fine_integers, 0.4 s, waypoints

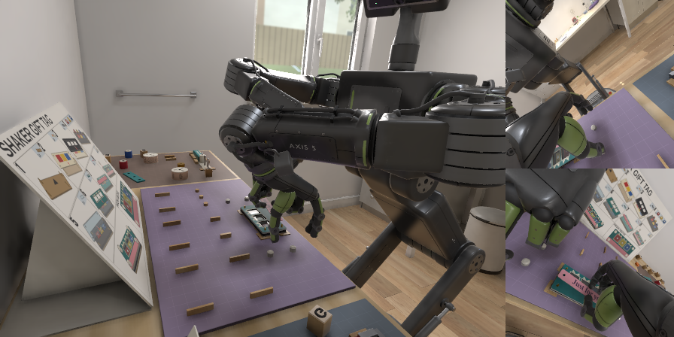R 378 1 41, 1 -6 -100, 100 -9 1, 4, tips 18 32 107, 18 59 108, 6 44 66, -10 41 59, -21 41 53. L 400 155 64, 0 0 -100, 100 -1 0, 65, tips 15 -7 125, 23 -87 126, 6 -86 125, -10 -40 66, -22 -39 59. Base. Camera 683 568 345, -40 -86 -31, -91 40 5
37816,61,4124,22810,20869,-517,436,1766,3207,10675,1838,5925,10841,642,4362,6635,-954,4085,5934,-2117,4061,5349,40025,15502,6386,22324,22041,-35,6463,1476,-690,12479,2341,-8662,12561,619,-8642,12485,-973,-3992,6592,-2156,-3945,5921,0,0,0

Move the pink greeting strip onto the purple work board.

40867,-7802,4086,22594,21342,-310,58,1749,3381,10519,1825,5500,10650,640,4363,6625,-965,4101,5924,-2076,4062,5333,39900,12117,6144,22285,22014,-244,5734,1476,-990,12479,2341,-8262,12561,619,-8342,12585,-977,-3991,6548,-2140,-3946,5927,-3,-9,2
